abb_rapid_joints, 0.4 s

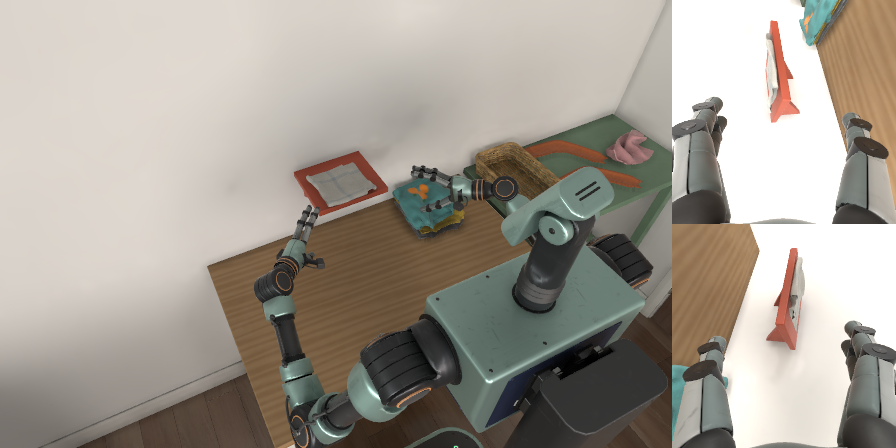R joints 13 22 103 75 -57 -47, 617 -173 306, 65 72 -25, 16 19 97, 126, tips 0 -75 146, 12 74 147, -12 74 146. L joints 10 23 107 73 -54 -43, 607 179 305, 68 -69 -25, -18 18 -97, 126, tips 0 76 145, 12 -74 146, -12 -74 147. Torso joints 771. Base. Camera -229 469 1297, 62 -27 -74, -43 -90 -3
T_ROB_R: MoveAbsJ [12.9,22.0,103.1,75.2,-57.4,-47.3], vmax, fine, tool0;
T_ROB_R: g_MoveTo 126.1;
T_ROB_R: Set_thumb [0.0,-75.4,145.7];
T_ROB_R: Set_index [11.5,73.8,146.6];
T_ROB_R: Set_middle [-11.5,74.1,146.5];
T_ROB_L: MoveAbsJ [9.8,23.4,107.0,72.6,-54.4,-42.8], vmax, fine, tool0;
T_ROB_L: g_MoveTo 126.1;
T_ROB_L: Set_thumb [0.0,75.6,145.2];
T_ROB_L: Set_index [11.5,-74.3,146.5];
T_ROB_L: Set_middle [-11.5,-73.7,146.5];
Set_torso [771.0];
Set_base [0.0,0.0,0.0];

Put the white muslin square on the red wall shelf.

Stop;
